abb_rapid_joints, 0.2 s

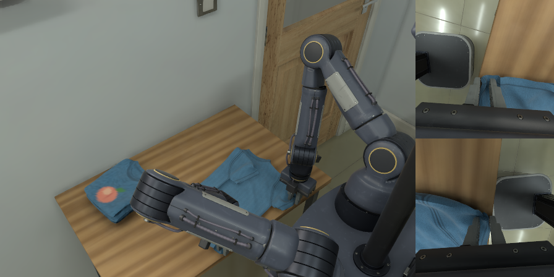R joints 3 58 2 134 -119 25 29, 285 -165 15, 0 0 -100, -100 0 0, 18. L joints 19 62 23 123 -98 40 0, 341 147 15, 0 0 -100, 100 0 0, 16. Torso joints 588. Base. Camera -76 630 1105, 50 -52 -69, -73 -68 -2
T_ROB_R: MoveAbsJ [3.3,57.9,1.6,133.9,-119.2,25.0,29.1], vmax, fine, tool0;
T_ROB_R: g_MoveTo 17.7;
T_ROB_L: MoveAbsJ [19.2,61.5,22.7,123.3,-97.5,39.9,0.0], vmax, fine, tool0;
T_ROB_L: g_MoveTo 16.2;
Set_torso [588.4];
Set_base [0.0,0.0,0.0];

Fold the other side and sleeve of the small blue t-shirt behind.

T_ROB_R: MoveAbsJ [2.9,57.9,1.0,133.3,-118.0,23.8,27.9], vmax, fine, tool0;
T_ROB_R: g_MoveTo 14.7;
T_ROB_L: MoveAbsJ [19.2,61.6,22.7,123.1,-97.3,39.9,-0.3], vmax, fine, tool0;
T_ROB_L: g_MoveTo 13.4;
Set_base [0.0,-0.1,0.0];
